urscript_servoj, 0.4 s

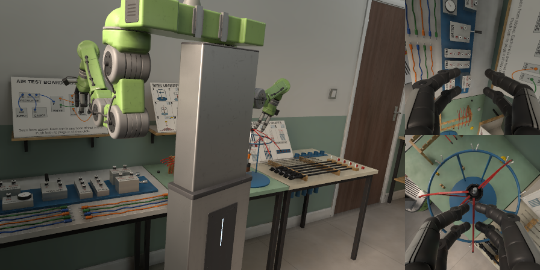R joints 82 54 17 34 141 147 103, 238 -762 315, 30 17 -94, 53 -85 2, 8, tips 18 -12 146, 18 12 147, -18 12 146, -18 -12 146. L joints -10 -7 85 59 115 154 -65, 555 113 420, 37 -7 -93, 91 -16 37, 40, tips 18 28 147, 18 -28 146, -18 -28 147, -18 28 146. Torso joints 755. Base. Camera -749 704 639, 68 -70 -22, -70 -71 7
servoj([1.4394, 0.9497, 0.3013, 0.5924, 2.4661, 2.5633, 1.7917]) # right
rq_move(239) # right
set_thumb([0.018, -0.012, 0.146]) # right
set_index([0.018, 0.012, 0.147]) # right
set_middle([-0.018, 0.012, 0.146]) # right
set_ring([-0.018, -0.012, 0.146]) # right
servoj([-0.1690, -0.1229, 1.4861, 1.0279, 2.0133, 2.6814, -1.1377]) # left
rq_move(174) # left
set_thumb([0.018, 0.028, 0.147]) # left
set_index([0.018, -0.028, 0.146]) # left
set_middle([-0.018, -0.028, 0.147]) # left
set_ring([-0.018, 0.028, 0.146]) # left
set_torso([0.755])
set_base([0.000, 0.000, 0.0000])

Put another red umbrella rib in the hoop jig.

servoj([1.4459, 0.4775, 0.9685, 0.5327, 2.1457, 2.8871, 1.4177]) # right
rq_move(232) # right
set_thumb([0.018, -0.014, 0.146]) # right
set_index([0.018, 0.014, 0.147]) # right
set_middle([-0.018, 0.015, 0.146]) # right
set_ring([-0.018, -0.014, 0.146]) # right
servoj([-0.1670, -0.1231, 1.4858, 1.0284, 2.0149, 2.6814, -1.1386]) # left
